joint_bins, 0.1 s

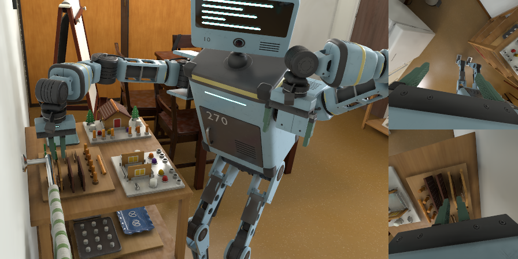R joints 125 32 -97 58 99 -92 -34, 642 -292 121, -1 1 -100, 86 -50 -1, 17. L joints 23 126 35 126 -44 89 -132, 316 295 290, 0 0 -100, 0 -100 0, 110. Torso joints 418. Base. Camera 1252 622 740, -75 -51 -43, -59 80 8

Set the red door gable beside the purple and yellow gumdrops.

128 128 128 129 127 129 128 40 128 128 128 128 128 128 128 255 128 128 128 128
